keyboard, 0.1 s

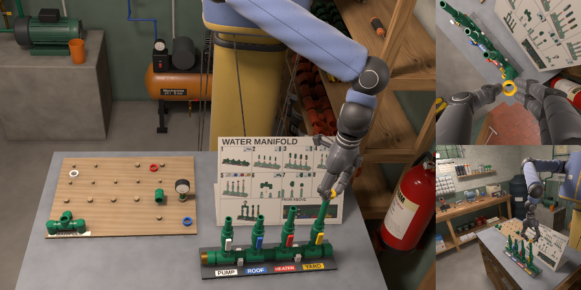R 352 956 871, -2 100 -1, 63 2 78, 22, tips 0 -23 177, 15 21 178, -15 21 178. Base. Camera 2092, 3 68 73, 100 -5 0

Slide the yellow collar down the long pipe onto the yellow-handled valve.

> a1 f4 x15
